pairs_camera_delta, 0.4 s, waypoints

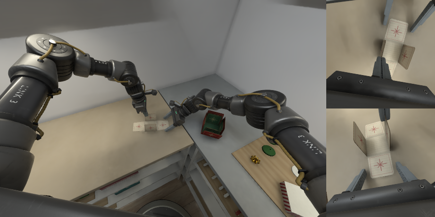R 19 92 754, -67 55 50, -8 -72 69, 84. L -102 32 733, 17 66 73, 8 73 -68, 0. Base. Camera 1426, 0 -69 -73

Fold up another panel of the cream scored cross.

R: position x=+0 y=+2 z=+2 rotation rx=-0.1 ry=+0.4 rz=-0.4 grip=-33 | L: position x=+0 y=+0 z=+2 rotation rx=-0.1 ry=+0.0 rz=-0.1 grip=-1 | base forward=+0 left=+0 turn_left=+0.0
